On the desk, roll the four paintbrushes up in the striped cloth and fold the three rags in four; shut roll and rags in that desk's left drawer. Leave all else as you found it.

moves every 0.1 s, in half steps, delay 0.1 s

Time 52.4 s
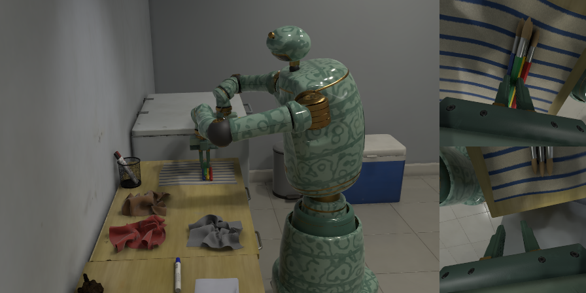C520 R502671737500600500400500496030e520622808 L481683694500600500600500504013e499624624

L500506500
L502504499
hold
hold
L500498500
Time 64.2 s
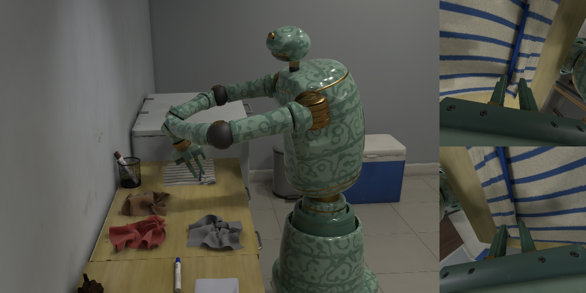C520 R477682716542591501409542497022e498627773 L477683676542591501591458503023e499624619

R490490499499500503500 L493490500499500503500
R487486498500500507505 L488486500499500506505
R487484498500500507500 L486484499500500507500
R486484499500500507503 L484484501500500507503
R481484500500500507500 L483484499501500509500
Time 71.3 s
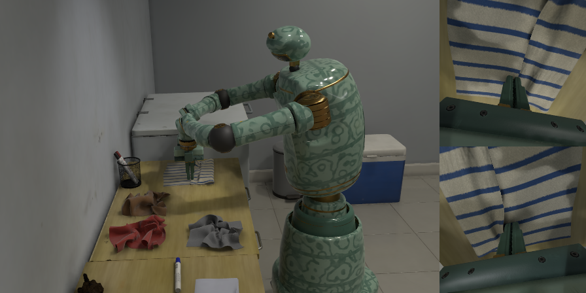C520 R467687713500600501400500497002e501633777 L466688679500600500600500504003e500626615

L497498499
hold
R503500501
R501498502500500500507 L500498500500500500506
R491488501 L492488498
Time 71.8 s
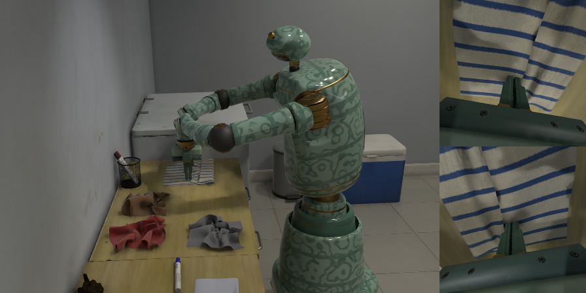C520 R466687713500600500400500497002e501633777 L465688679500600500600500504003e500626615

R479478501500500500506 L481478495500500500504
R472478501 L471478495
R466480502500500500506 L465480493500500500506
R457488503 L458486493
R452494502498500501506 L449492494501500502506
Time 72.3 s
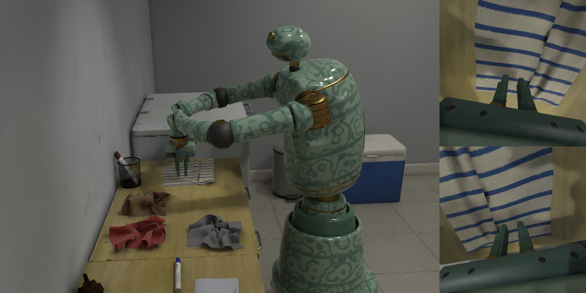C520 R459682714501600500400501497019e499630774 L458683677501600500600499504018e499624617

R450500503 L446500493
R453504503 L451504493
R464506503 L464508494
R478508502 L476510496499500503500
R491506501 L490506499
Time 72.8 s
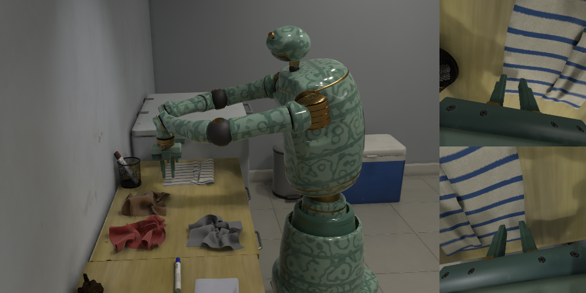C520 R447684714501600500400501497025e497630767 L446685675501600500600499504024e499624625

hold
hold
R500504500 L502504499
R500510500 L503510501
R502512499 L504512500
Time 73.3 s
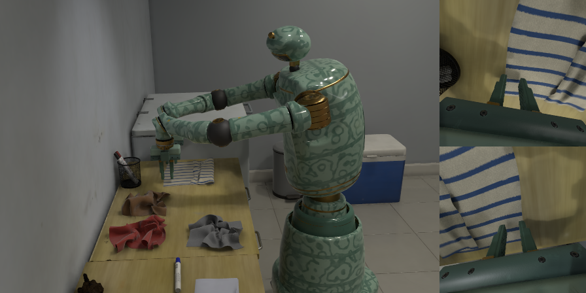C520 R446685714500600500400500497025e497631766 L445686675500600500600500504024e499625626

R502510499 L504510500
R500506500 L504506500
hold
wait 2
R502500499
R502502499 L500502500
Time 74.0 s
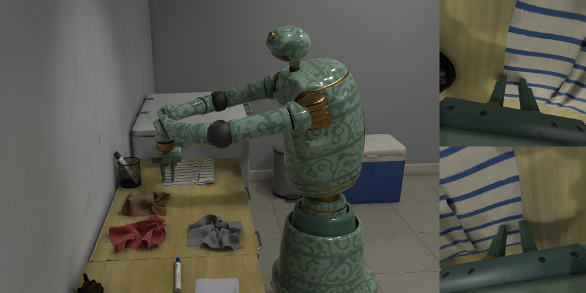C520 R446687714500600500400500497025e497632766 L446688675500600500600500504024e499626626

R502504499 L500504500
R500504500 L502504499
R501506502 L502504499
R501506502 L500506500
R501508502
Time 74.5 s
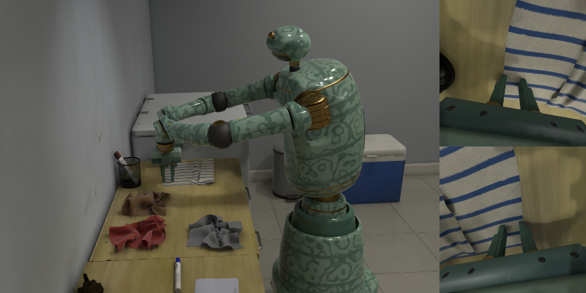C520 R446688714500600500400500497025e497633766 L446689675500600500600500504024e499626626

R500508500502500499497
R501506502502500499490
hold
R501506502501500497505 L502504499499500498495
hold
